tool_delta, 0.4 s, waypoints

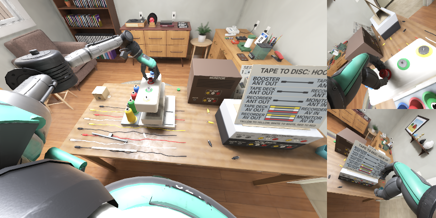R 475 99 62, 5 99 13, 33 -14 93, 44, tips 16 17 125, 24 76 125, 6 76 125, -10 40 66, -21 39 59. L -83 380 548, -2 100 0, -100 -2 9, 28, tips 16 -25 124, 25 -67 125, 6 -69 125, -10 -42 58, -21 -41 52. Base. Head 20 48. Camera 643, -1 77 64, 100 2 0

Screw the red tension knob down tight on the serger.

R501498500500500500501t500500500i500500500m500500500r500500499l500500500 L500498500501500412501t499500500i499498500m500501500r500502506l500501503 B500500500 E498500
